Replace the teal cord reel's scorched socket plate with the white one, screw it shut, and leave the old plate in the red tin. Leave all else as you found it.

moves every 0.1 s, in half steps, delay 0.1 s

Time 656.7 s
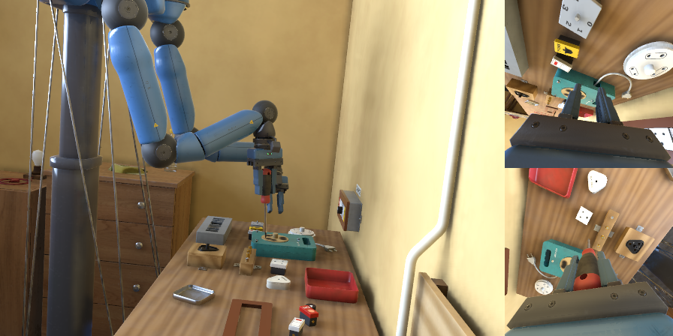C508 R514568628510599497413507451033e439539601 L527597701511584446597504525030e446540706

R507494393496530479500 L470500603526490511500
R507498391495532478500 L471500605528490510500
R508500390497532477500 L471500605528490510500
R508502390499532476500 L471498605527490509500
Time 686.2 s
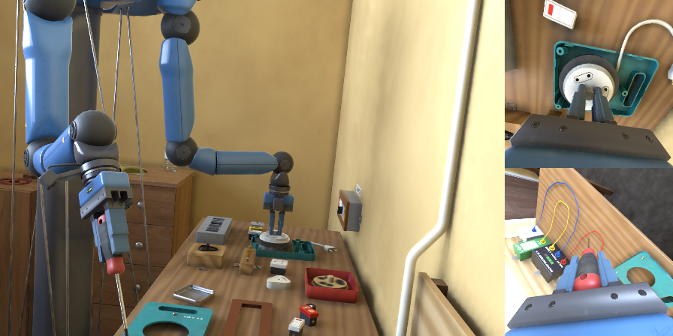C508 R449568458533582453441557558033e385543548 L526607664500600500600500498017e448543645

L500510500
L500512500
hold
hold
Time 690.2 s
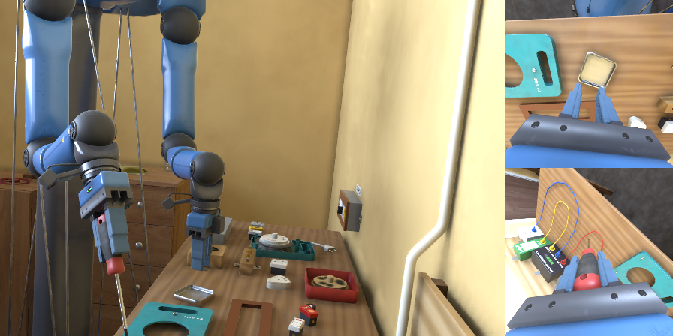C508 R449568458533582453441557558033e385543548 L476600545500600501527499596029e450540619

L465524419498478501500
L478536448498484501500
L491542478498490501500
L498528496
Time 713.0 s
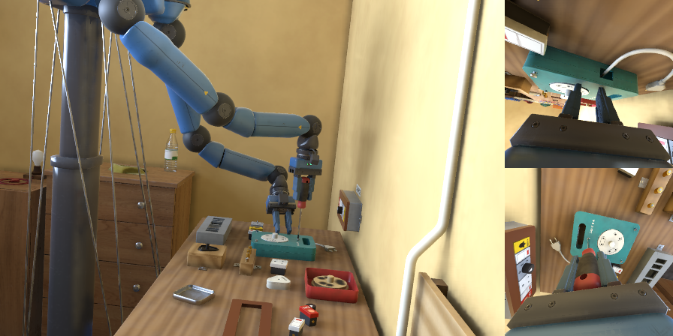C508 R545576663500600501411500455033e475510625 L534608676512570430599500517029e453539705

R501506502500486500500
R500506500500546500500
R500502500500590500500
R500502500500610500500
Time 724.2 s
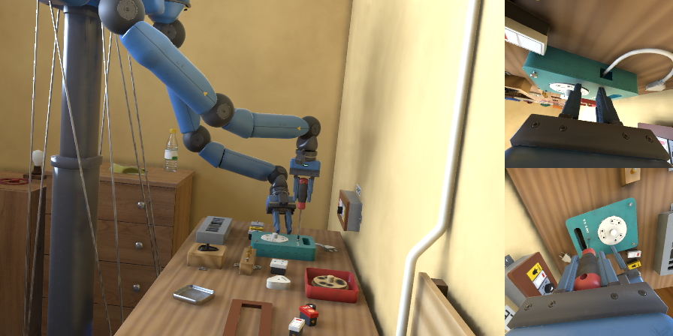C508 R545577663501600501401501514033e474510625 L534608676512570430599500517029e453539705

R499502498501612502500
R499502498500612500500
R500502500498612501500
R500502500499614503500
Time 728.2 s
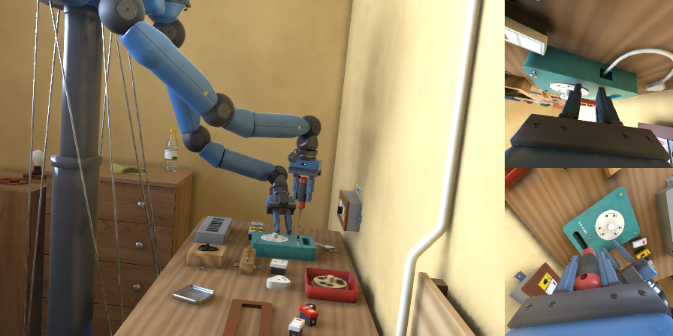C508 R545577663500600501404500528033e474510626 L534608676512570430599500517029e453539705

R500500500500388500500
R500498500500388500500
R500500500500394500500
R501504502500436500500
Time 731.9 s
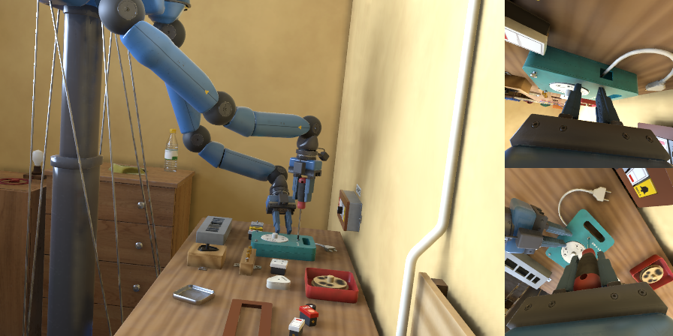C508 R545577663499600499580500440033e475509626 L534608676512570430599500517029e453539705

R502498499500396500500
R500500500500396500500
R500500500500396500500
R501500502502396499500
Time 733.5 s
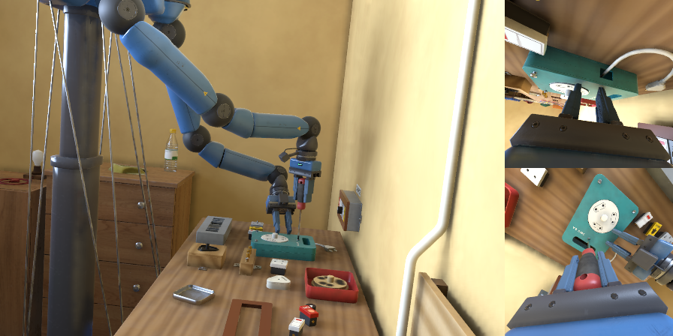C508 R545578663501600501432500573033e474510626 L534608676512570430599500517029e453539705

R499502498498600501500
R500502500499602503500
R499502498501600502500
R499502498500600500500
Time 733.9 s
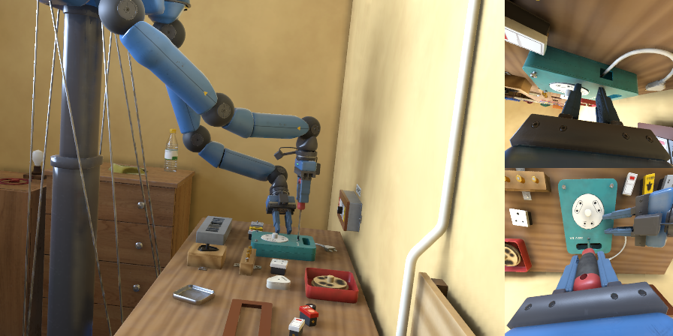C508 R545578663501600500496500600033e474510626 L534608676512570430599500517029e453539705

R498502501498602501500
R500502500498602501500
R499502498501602502500
R499502498501602502500
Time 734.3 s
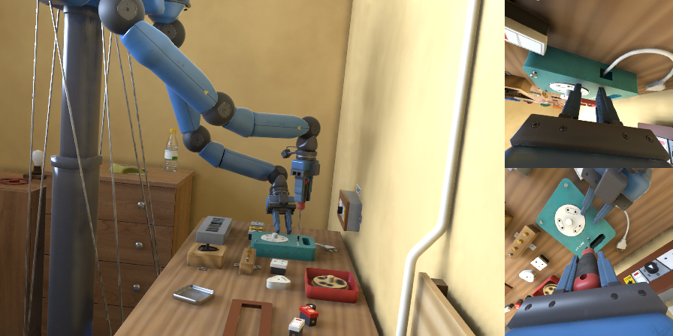C508 R545578663501600499567500574033e475509626 L534608676512570430599500517029e453539705

R500502500500602500500
R498502501500596500500
R500502500500560500500
R500502500
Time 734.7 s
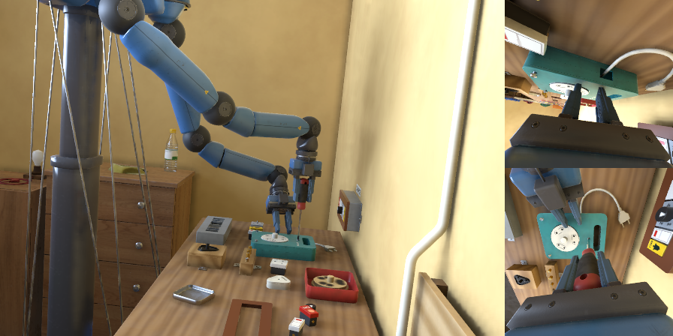C508 R545578663500600499600500508033e475509626 L534608676512570430599500517029e453539705

hold
hold
R500500500501492502500
R500498500501486502500
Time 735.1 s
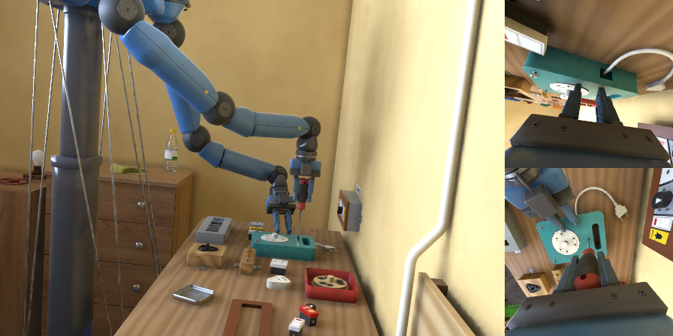C508 R545578663500600499600500499033e475509626 L534608676512570430599500517029e453539705

R500494500501484502500
R500488500500484500500
R500484500500486500500
R500482500500484500500
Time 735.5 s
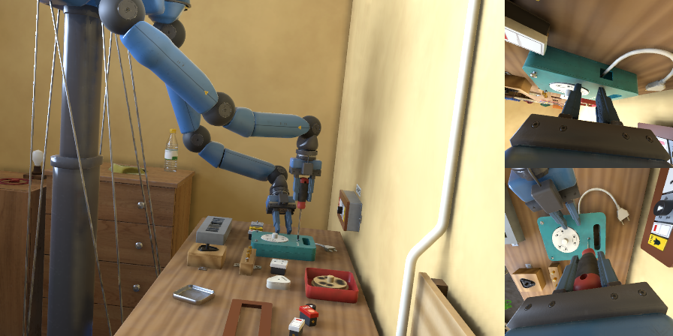C508 R545577663500600499599500510033e474509626 L534608676512570430599500517029e453539705

R498478501499468503500
R496476505499448503500
R485478510501424502500
R472486515501404502500
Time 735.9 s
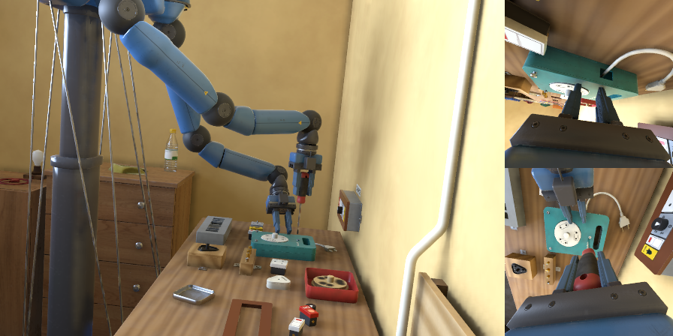C508 R544573663500600499596501529033e474510626 L534608676512570430599500517029e453539705

R466494517501396502500
R466498517501394502500
R468500517501392502500
R470500516501392502500
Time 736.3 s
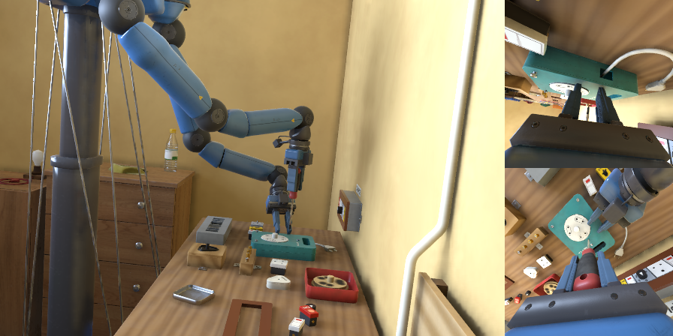C508 R537570667499600499542501591033e469515627 L534608676512570430599500517029e453539705

R470500516501392502500
R470500516501392502500
R470500516503392501500
R469500514503392501500
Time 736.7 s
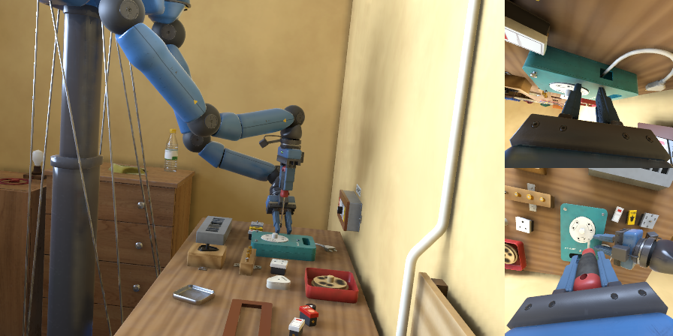C508 R531570670499600499462500592033e464518627 L534608676512570430599500517029e453539705

R469500514500392500500
R467500515500392500500
R465500516500392500500
R465498516503392501500
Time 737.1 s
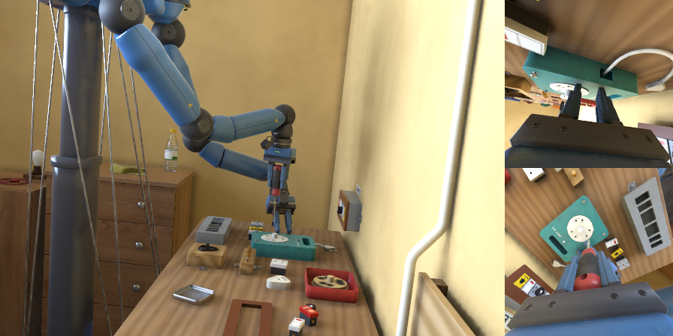C508 R523570674499600500406500534033e459522627 L534608676512570430599500517029e453539705

R462500518503394501500
R461500516502398499500
R464504514500418500500
R472506512500442500500
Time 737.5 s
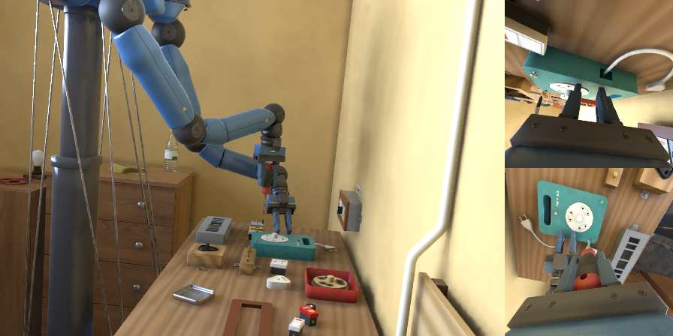C508 R515570677500600501411500455033e454525627 L534608676512570430599500517029e453539705

R486504507500468500500
R495502503
hold
hold
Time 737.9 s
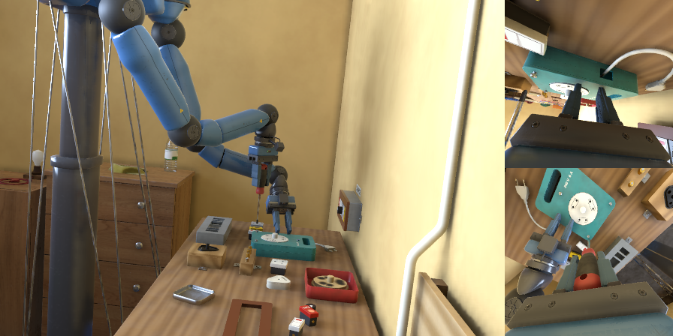C508 R511571679500600500427500432033e452527627 L534608676512570430599500517029e453539705

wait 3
R503498501
hold
R502500499
hold
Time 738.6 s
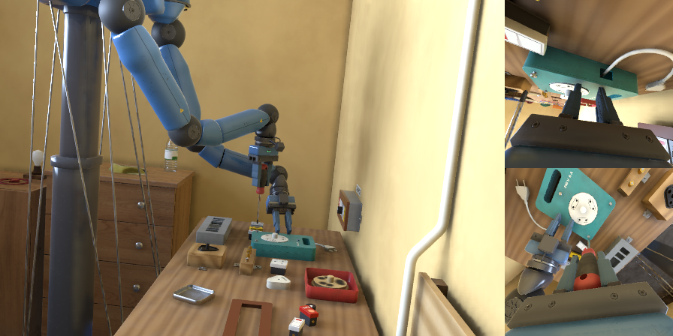C508 R511571679499600500427500432033e452526627 L534608676512570430599500517029e453539705

hold
R502510499500498500500
R504522498
R502522499
R500516500502498499500
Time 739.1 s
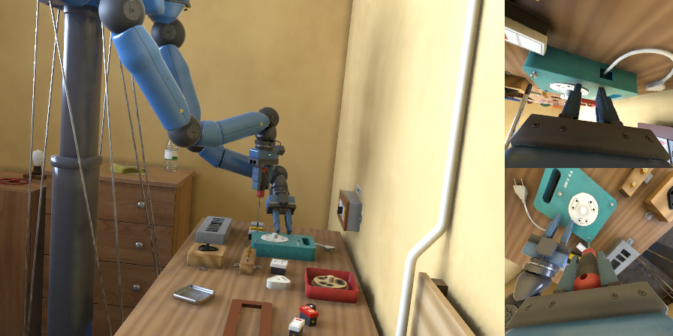C508 R512574679499600500427500431033e452527627 L534608676512570430599500517029e453539705

R500514500
R500514500
hold
hold
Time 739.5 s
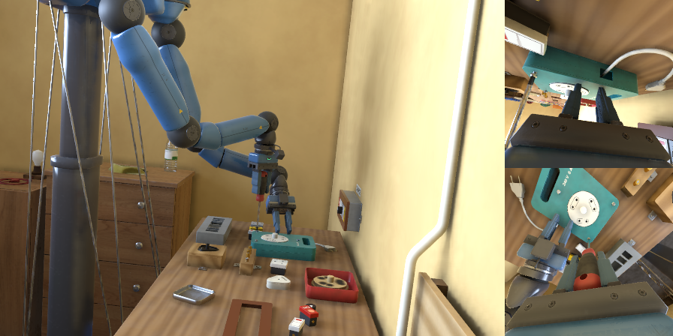C508 R511577679500600501428500431033e451527627 L534608676512570430599500517029e453539705

R502504499500546500500
R502504499500592500500
R502504499500608500500
R500504500500610500500
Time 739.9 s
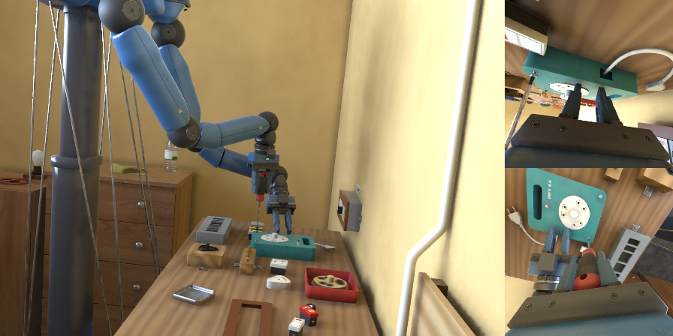C508 R512577679500600501405500469033e451527626 L534608676512570430599500517029e453539705

R500504500500608500500
R500504500500608500500
R502504499500610500500
R500504500500610500500
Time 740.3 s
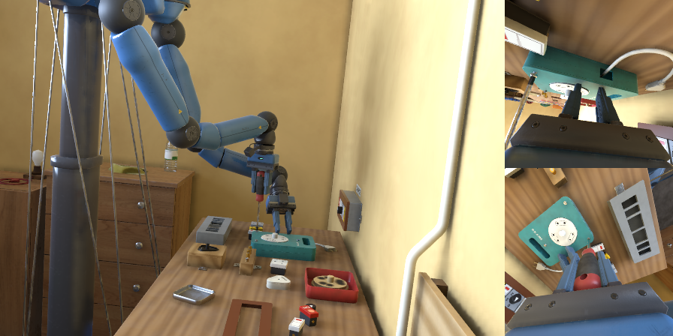C508 R512577679501600501413500549033e451527626 L534608676512570430599500517029e453539705

R500504500500608500500
R500504500500608500500
R500504500500610500500
R500504500500610500500
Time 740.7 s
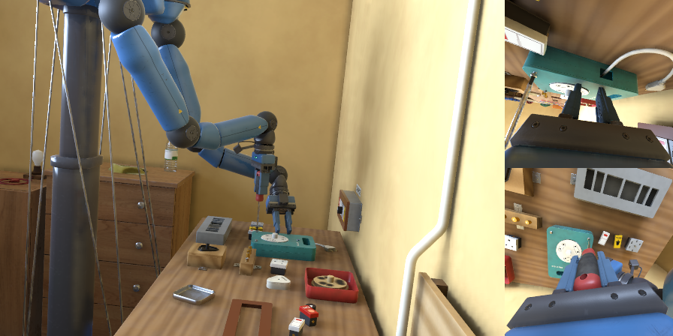C508 R512577679502600500477501597033e451527627 L534608676512570430599500517029e453539705

R499504498501608502500
R499504498501608502500
R500504500500610500500
R500504500500610500500
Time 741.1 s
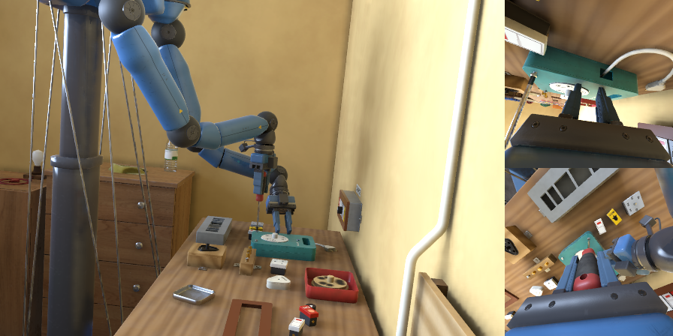C508 R512577679501600499547500588033e451527627 L534608676512570430599500517029e453539705

R500504500500610500500
R500504500500610500500
R500504500502608499500
R499504498502608499500
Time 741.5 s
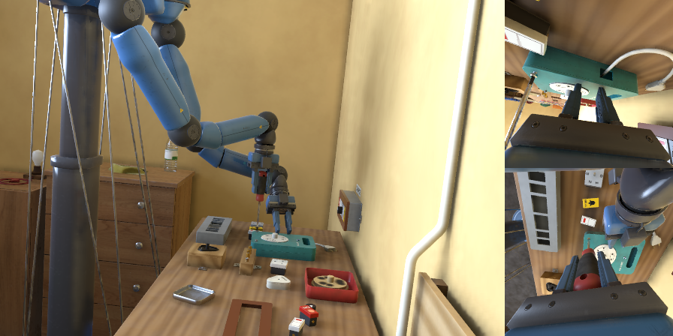C508 R512577679500600498599500514033e452526628 L534608676512570430599500517029e453539705

R500504500502608499500
R500504500500602500500
R500504500500564500500
R500504500500522500500
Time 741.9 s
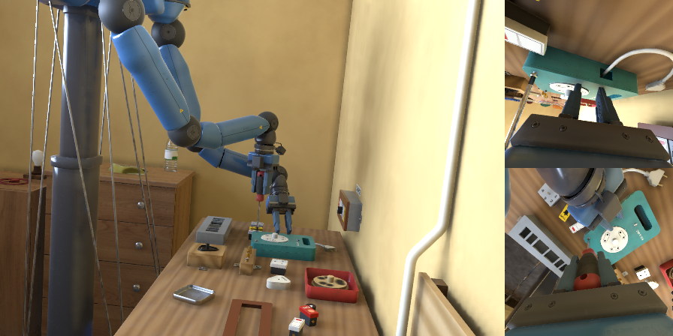C508 R512577678500600499585500448033e452527627 L534608676512570430598500517029e453539705

hold
hold
R500500500
R502496499500494500500
R503494501500452500500
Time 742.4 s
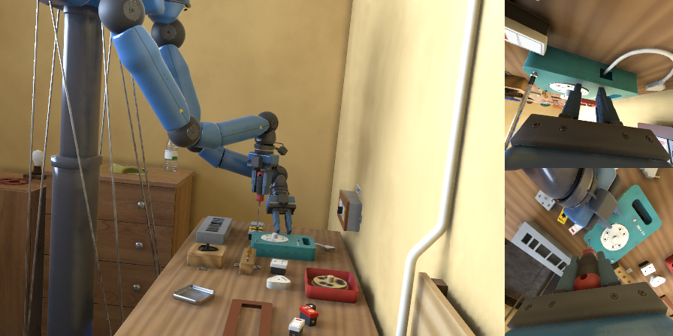C508 R511577679500600499580500440033e452527627 L534608676512570430599500517029e453539705

R503496501500410500500
R500498500500392500500
R500500500500388500500
R500500500500386500500
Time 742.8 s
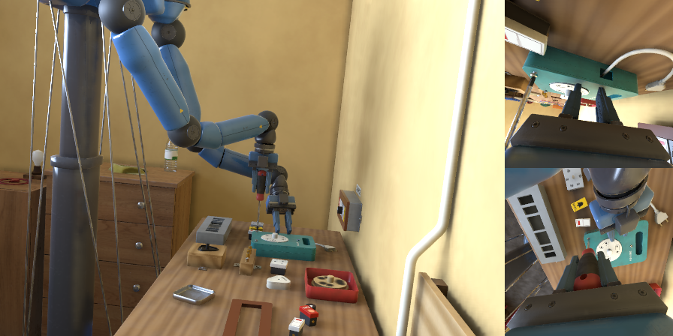C508 R512576678500600499600500503033e452527627 L534608676512570430599500517029e453539705

R500500500500386500500
R500500500500388500500
R502498499500388500500
R503498501498386501500
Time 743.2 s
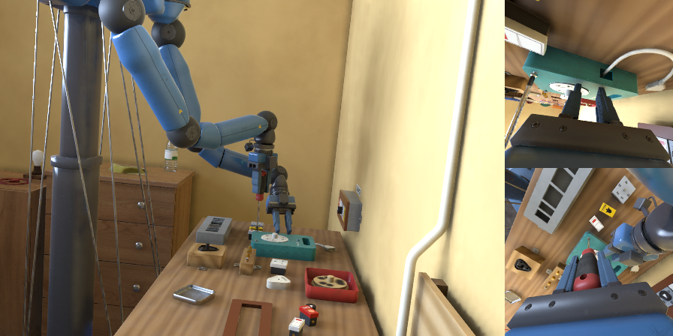C508 R512577679501600499570500571033e451527627 L534608676512570430599500517029e453539705

R501500502498386501500
R500500500500388500500
R500500500500388500500
R500500500500386500500
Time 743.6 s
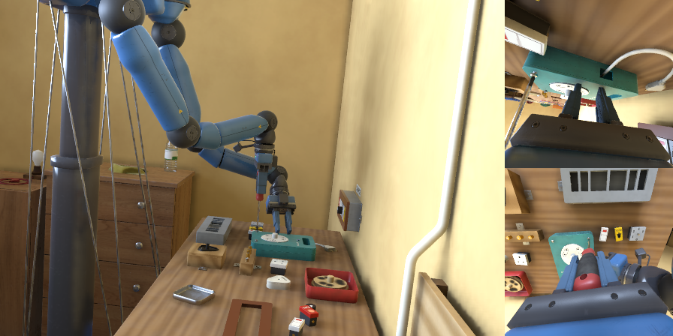C508 R512576679501600500491500600033e451527627 L534608676512570430599500517029e453539705

R500500500500386500500
R500500500500386500500
R500500500500388500500
R500500500498388501500
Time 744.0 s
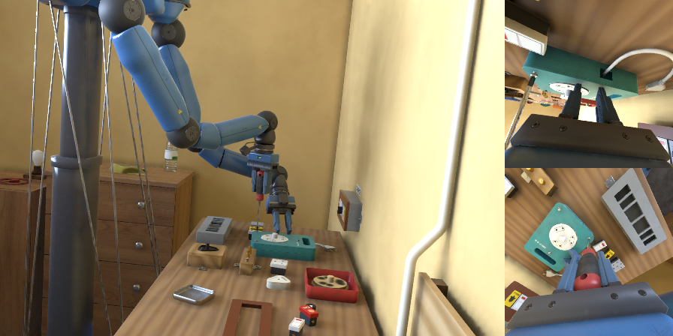C508 R512577679501600501412500548033e451527626 L534608676512570430599500517029e453539705

R500500500498386501500
R501498502500386500500
R500498500500386500500
R500500500500388500500
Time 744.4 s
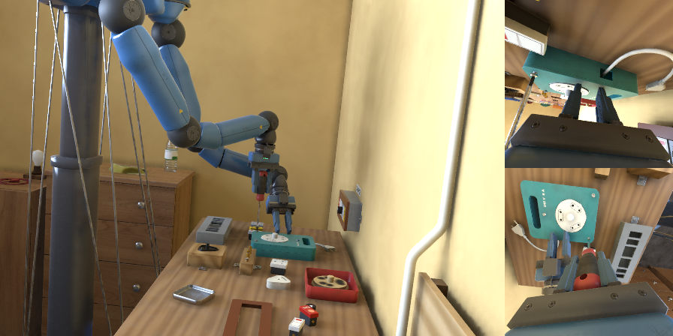C508 R512577679500600501403500474033e451527627 L534608676512570430599500517029e453539705

R500500500500396500500
R500502500500434500500
R500506500500486500500
R500506500500546500500
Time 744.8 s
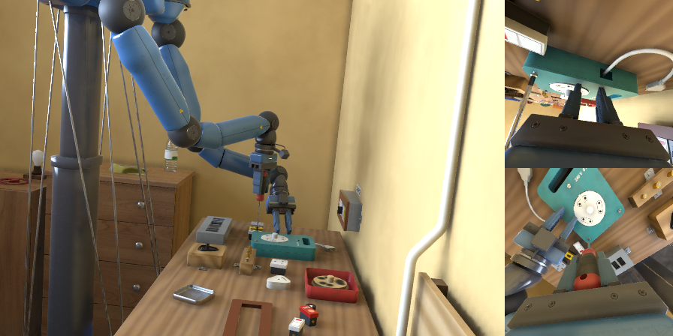C508 R512577679499600501444500417033e452527627 L534608676512570430599500517029e453539705

R500504500500592500500
R500504500500610500500
R500504500500614500500
R500504500500614500500
